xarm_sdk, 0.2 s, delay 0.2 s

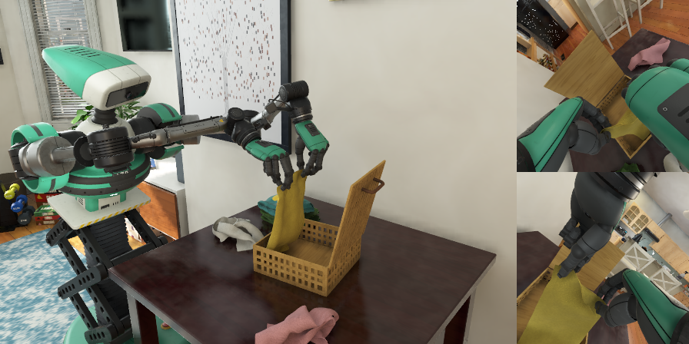R 641 183 978, 30 -2 -95, 95 -2 30, 0, tips 18 42 122, 23 59 125, 6 57 124, -10 43 56, -22 42 51. L 647 276 994, -25 3 -97, -96 10 25, 0, tips 16 -39 124, 24 -53 125, 6 -53 124, -10 -43 56, -22 -42 51. Camera 1264 -603 1352, -63 71 -32, 75 66 -3
right.set_servo_cartesian([640.8, 182.6, 977.6, 162.5, 0.7, 88.4])
right.set_gripper_position(4)
right.move_thumb(17.7, 42.4, 121.9)
right.move_index(23.3, 58.7, 125.0)
right.move_middle(5.9, 57.1, 124.4)
right.move_ring(-9.7, 42.5, 56.0)
right.move_little(-21.7, 41.5, 51.2)
left.set_servo_cartesian([646.8, 275.9, 993.5, 165.2, 0.4, -96.2])
left.set_gripper_position(0)
left.move_thumb(15.9, -39.5, 123.6)
left.move_index(24.3, -52.9, 125.4)
left.move_middle(6.0, -53.0, 124.0)
left.move_ring(-10.2, -42.6, 55.7)
left.move_little(-22.1, -42.1, 50.7)

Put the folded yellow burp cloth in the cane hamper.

right.set_servo_cartesian([672.9, 199.7, 971.2, 160.1, 0.4, 88.9])
right.move_thumb(17.1, 51.1, 118.7)
right.move_index(22.3, 52.6, 122.5)
right.move_middle(5.6, 51.7, 121.8)
right.move_ring(-10.0, 42.4, 56.0)
right.move_little(-21.2, 40.8, 51.5)
left.set_servo_cartesian([673.8, 292.8, 986.9, 167.1, 0.1, -96.2])
left.move_thumb(17.1, -54.3, 117.7)
left.move_index(22.2, -44.1, 122.2)
left.move_middle(6.0, -47.8, 121.0)
left.move_ring(-10.3, -42.8, 55.5)
left.move_little(-21.5, -41.3, 51.2)
